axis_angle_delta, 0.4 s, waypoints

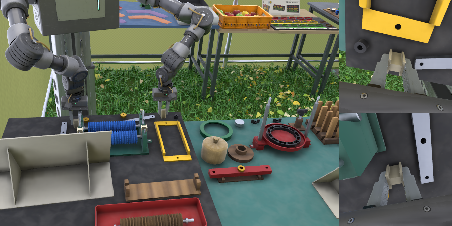R 328 -110 38, 0 0 -100, -32 -95 0, 24. L 401 297 38, 0 0 -100, -31 -95 0, 24. Base. Camera 1658 -414 957, -72 43 -54, 47 88 7

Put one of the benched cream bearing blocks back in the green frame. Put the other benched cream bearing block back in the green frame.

right position: 2.8 0.1 12.8; rotation: 0.95 -0.29 -0.09 0.1; gripper: 0.0
left position: 5.6 -8.8 10.1; gripper: 0.0
base: 0.0 0.0 0.0
